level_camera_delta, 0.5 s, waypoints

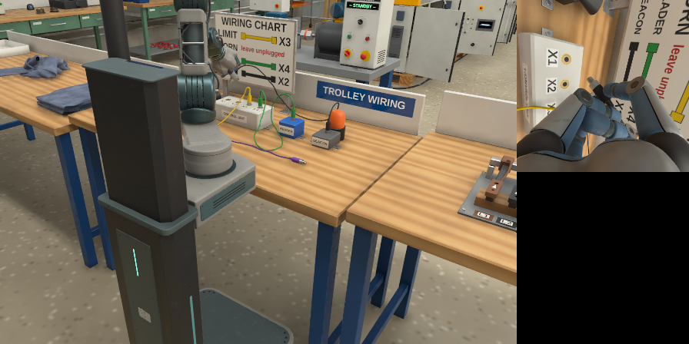R -98 425 1670, 30 63 71, 82 -55 15, 0, tips 0 22 127, 14 0 156, 0 -18 95, -15 0 157. Base. Camera 1468, 0 46 89, 100 0 0

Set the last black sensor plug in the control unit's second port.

R510537495472507446500t500506493i485500491m500495502r516501491 B500500500
